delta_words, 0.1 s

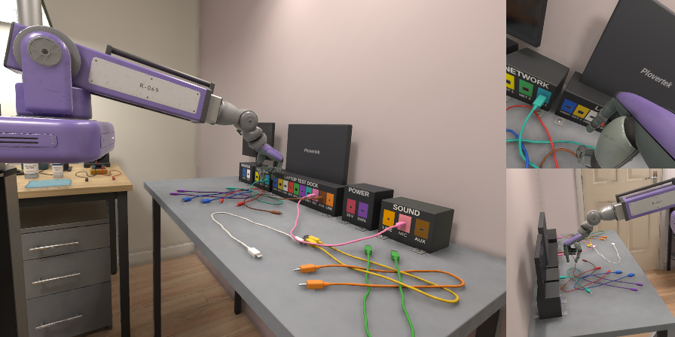R 62 163 953, -5 98 18, 94 -2 35, 8, tips 15 28 122, 15 67 123, 6 36 87, -9 31 78, -18 32 70. Base. Camera 248, 1 14 99, 100 -5 0

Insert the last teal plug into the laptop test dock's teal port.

R left 17 down 2 away 18 ccw 10 close 1t499500500i500500501m500500499r500500499l500500501 B500500500
